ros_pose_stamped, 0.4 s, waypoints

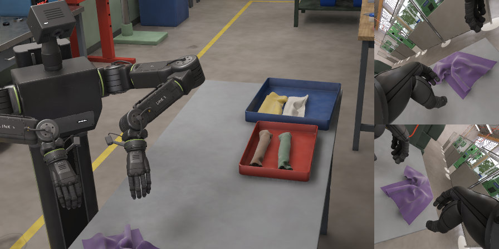R 527 -91 962, 7 1 -100, 99 8 7, 36, tips 12 16 104, 18 64 105, 4 64 105, -11 64 102, -23 65 91. L 556 82 951, 6 -2 -100, -94 34 -7, 36, tips 12 -15 104, 18 -63 105, 3 -63 105, -11 -64 102, -23 -66 92. Base. Camera 1785 -311 1757, -82 38 -43, 44 90 -5
right_pose: {position: {x: 0.5268, y: -0.0913, z: 0.9621}, orientation: {x: 0.676, y: 0.736, z: 0.026, w: 0.024}}
right_gripper: {position: 0.0356}
right_thumb: {thumb_x: 0.0123, thumb_y: 0.0156, thumb_z: 0.1043}
right_index: {index_x: 0.0178, index_y: 0.0636, index_z: 0.1054}
right_middle: {middle_x: 0.0036, middle_y: 0.0639, middle_z: 0.1052}
right_ring: {ring_x: -0.0106, ring_y: 0.0637, ring_z: 0.1022}
right_little: {little_x: -0.0232, little_y: 0.0652, little_z: 0.0915}
left_pose: {position: {x: 0.5560, y: 0.0816, z: 0.9506}, orientation: {x: -0.576, y: 0.817, z: -0.026, w: 0.021}}
left_gripper: {position: 0.0356}
left_thumb: {thumb_x: 0.0122, thumb_y: -0.0151, thumb_z: 0.1041}
left_index: {index_x: 0.0178, index_y: -0.0635, index_z: 0.1050}
left_middle: {middle_x: 0.0033, middle_y: -0.0633, middle_z: 0.1050}
left_ring: {ring_x: -0.0107, ring_y: -0.0637, ring_z: 0.1021}
left_little: {little_x: -0.0233, little_y: -0.0656, little_z: 0.0919}
base: {forward: 0.0000, left: 0.0000, turn_left: 0.000}

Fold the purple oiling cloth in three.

right_pose: {position: {x: 0.5271, y: -0.0914, z: 0.9620}, orientation: {x: 0.676, y: 0.736, z: 0.027, w: 0.024}}
right_gripper: {position: 0.0354}
right_thumb: {thumb_x: 0.0124, thumb_y: 0.0160, thumb_z: 0.1044}
right_index: {index_x: 0.0178, index_y: 0.0628, index_z: 0.1054}
right_ring: {ring_x: -0.0106, ring_y: 0.0632, ring_z: 0.1021}
right_little: {little_x: -0.0231, little_y: 0.0650, little_z: 0.0915}
left_pose: {position: {x: 0.5714, y: 0.0607, z: 0.8298}, orientation: {x: -0.655, y: 0.756, z: -0.016, w: 0.014}}
left_gripper: {position: 0.0353}
left_thumb: {thumb_x: 0.0124, thumb_y: -0.0156, thumb_z: 0.1042}
left_index: {index_x: 0.0177, index_y: -0.0635, index_z: 0.1050}
left_ring: {ring_x: -0.0107, ring_y: -0.0638, ring_z: 0.1021}
left_little: {little_x: -0.0232, little_y: -0.0654, little_z: 0.0919}
